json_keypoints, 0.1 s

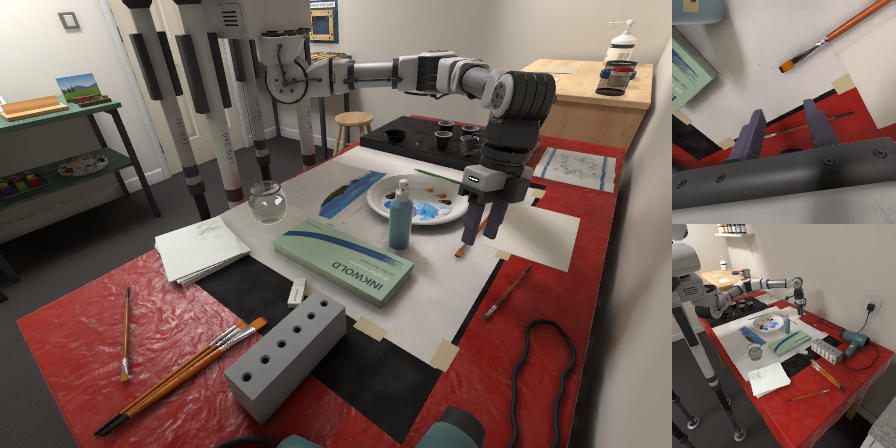R 797 -92 75, 0 -17 -99, 35 92 -16, 46. Base. Camera 913 -589 417, -56 61 -56, 76 65 -4
{"arm": {"points": [796.6, -71.3, 193.6, 785.2, -122.2, 80.5, 808.5, -61.1, 70.1]}, "base": [0.0, 0.0, 0.000]}

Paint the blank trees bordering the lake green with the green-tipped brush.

{"arm": {"points": [808.5, -50.6, 193.7, 785.7, -112.9, 88.4, 827.2, -64.3, 71.4]}}
